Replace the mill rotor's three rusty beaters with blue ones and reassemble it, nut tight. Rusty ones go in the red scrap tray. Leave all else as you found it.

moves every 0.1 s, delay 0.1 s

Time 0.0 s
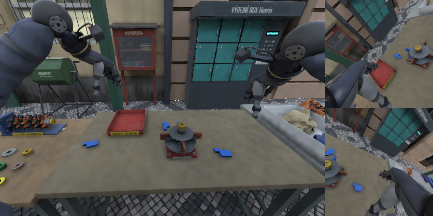C528 R576551350499600500533500594096t515488623i521606624m504606625r487607622l472604602e614541272 L450540365500600500467500406096t515512623i521394624m504394625r487393622l472396602e389541307

hold
B504500502
B514500507
B528500513
B541501519
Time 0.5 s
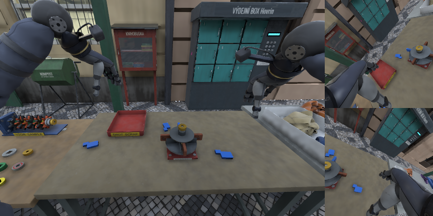C527 R576550350500600501533499594096t515488623i521606624m504606625r487607622l472604602e614541272 L450539365500600501467501406096t515512623i521394624m504394625r487393622l472396602e389541308

B551501524
L500502504 B558501527
R499500501 B561502527
B561502528
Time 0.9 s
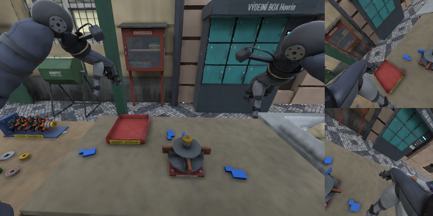C528 R576551350499600500533500594096t515488623i521606624m504606625r487607622l472604602e613541268 L450540365500600500467500406096t515512623i521394624m504394625r487393622l472396602e388541305

L499500499 B556501525
B549501521
B539501518
R500498496 L500498497 B526501513
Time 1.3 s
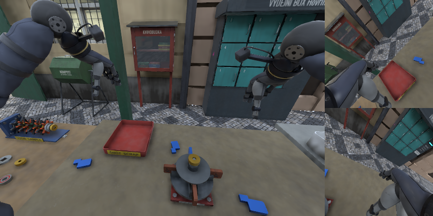C528 R576551350499600500533500594096t515488623i521606624m504606625r487607622l472604602e613541268 L450540364500600500467500406096t515512623i521394624m504394625r487393622l472396602e388541305

B512500505
hold
hold
hold
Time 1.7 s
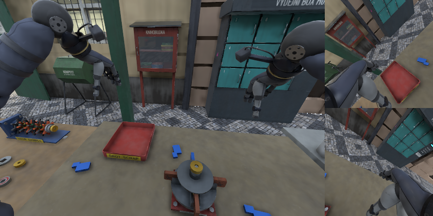C528 R576551350500600500533500594096t515488623i521606624m504606625r487607622l472604602e614541272 L450540365500600500467500406096t515512623i521394624m504394625r487393622l472396602e389541308

hold
hold
hold
hold
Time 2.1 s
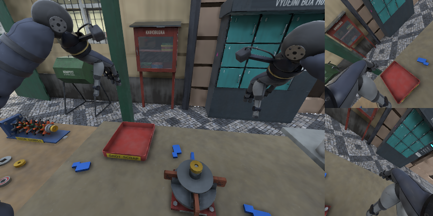C528 R576551349499600500533500594096t515488623i521606624m504606625r487607622l472604602e614541272 L450540365500600500467500406096t515512623i521394624m504394625r487393622l472396602e389541307

hold
hold
hold
Li499500500m500504500
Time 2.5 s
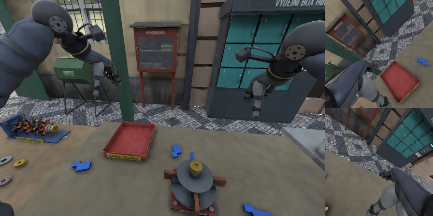C528 R576551350499600500533500594096t515488623i521606624m504606625r487607622l472604602e614541272 L450540365500600500467500406096t515512623i521394624m504394625r487393622l472396602e389541307

Li498500500m500524497r500516501l500505503
Li496500500m501551480r500543492l502529507
Li495500500m502555456r502563465l506558492
Lm502535456r503549448l507560463
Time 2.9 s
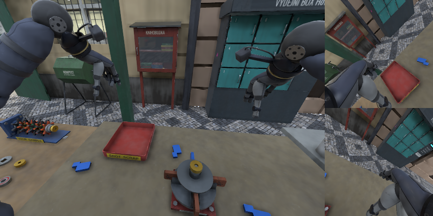C528 R576551350499600500533500594096t515488623i521606624m504606625r487607622l472604602e614541272 L450540365500600500467500406083t515512623i518395624m505432615r487424619l473414609e389541308

Lm501513472r502523457l505534454
Lr501504479l501508465
Lm500501495
Lt500498501i500502501r500500495l500500495
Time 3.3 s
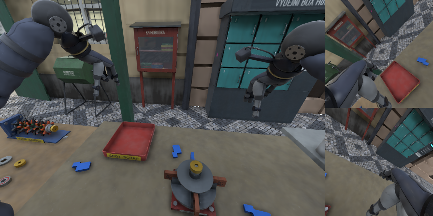C528 R576551350499600500533500594096t515488623i521606624m504606625r487607622l472604602e614541272 L450540365500600500467500406071t515512623i515396624m506456578r490460570l478461563e389541308

L507504496500506500500t500490501i500511501m500500497
L515508492500514500500t500488501i500512501
L525514487500524500500t500487501i500512500
L533519482500532500500i500510500
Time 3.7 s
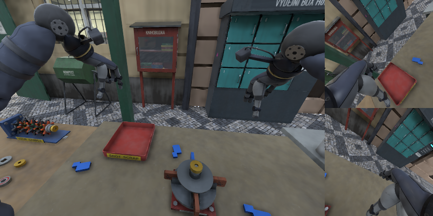C528 R576551350499600500533500594096t515488623i521606624m504606625r487607622l472604602e614541272 L454542362500600500453500411057t515504624i515408626m506456574r490460566l478461560e389542308

L539522479500537500500i500509500
L542524478500540500500t500497498i500504500
L543525477499541499500t500492499i500503500e510506512
L543525477499541499500t500494500i500507499m500500499l501499499e516503516
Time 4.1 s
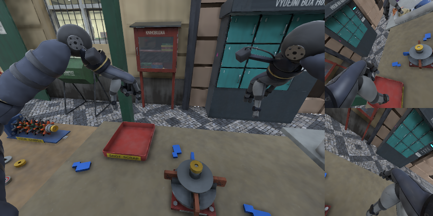C528 R576551350500600500533500594096t515488623i521606624m504606625r487607622l472604602e614541272 L471552353499600500413499450044t515495625i515417626m506456574r490460566l478461560e390546311

L544524477500541499500t500499500i500501500m500501500l501500500
L544525477500541500500t500496500i500504500
L543525477500541500500t500497500i500497500m500500501
L543525477499541500500
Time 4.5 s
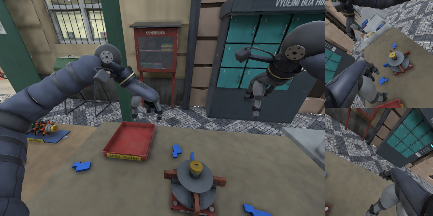C528 R576551350500600500533500594096t515488623i521606624m504606625r487607622l472604602e614541272 L490563344499600500400499509036t515490624i515421626m506457574r490460566l479461560e399548319

L543525477499541500500e544508526
L543524477500541499500
L543524477500541499500
L542525477500541500500
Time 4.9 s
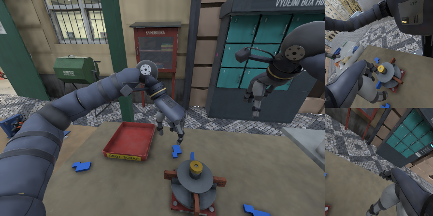C528 R576551350500600500533500594096t515488623i521606624m504606625r487607622l472604602e614541272 L509573334500600500424500565036t515488625i515418625m506456575r490460566l479461560e419552331

L540523478500538500500e560509512
L537521480500535500500e559507507
L528517484500527500500e546506502
L519515489500518499500
